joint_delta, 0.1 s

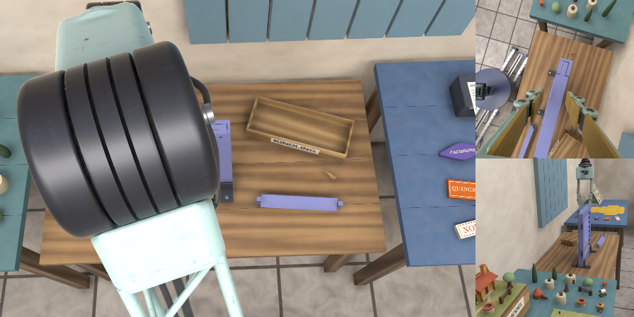R joints -6 28 109 12 42 91, 730 122 463, 1 14 -99, 100 -5 1, 54. Torso joints 209. Camera 215 -14 1428, 36 -8 -93, -22 -98 0

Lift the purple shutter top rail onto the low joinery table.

R533504512489489529500
